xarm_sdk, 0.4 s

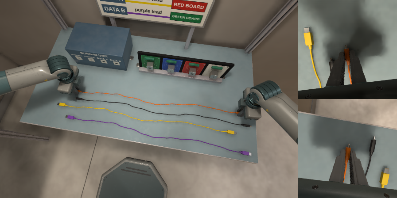R 627 -505 17, 0 -21 -98, -100 -3 0, 12. L 601 354 15, -1 21 -98, 100 3 0, 13. Base. Camera 364 -97 769, 32 7 -94, 18 -98 -2
right.set_servo_cartesian([626.8, -505.3, 17.1, 179.9, -11.9, -88.2])
right.set_gripper_position(77)
left.set_servo_cartesian([601.2, 354.1, 15.5, 180.0, -12.0, 91.9])
left.set_gripper_position(86)
base.move(0.0, 0.0, 0.0)

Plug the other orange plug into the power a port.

right.set_servo_cartesian([627.3, -500.9, 26.9, 179.8, -11.9, -86.2])
right.set_gripper_position(0)
left.set_servo_cartesian([602.8, 354.1, 26.6, 180.0, -12.0, 89.3])
left.set_gripper_position(0)
base.move(0.0, 0.1, 0.0)
